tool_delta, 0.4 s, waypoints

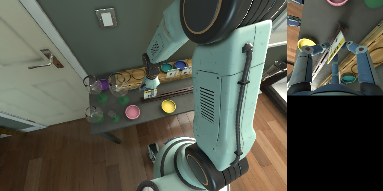R 42 625 355, 1 100 -7, -24 7 97, 33, tips 0 -24 147, 21 12 147, -21 12 147. Base. Head -14 62. Camera 717, 0 88 47, 100 0 0

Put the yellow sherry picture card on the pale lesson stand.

R500502521500500500501t500500500i501500500m500500500 B500500500 E501500
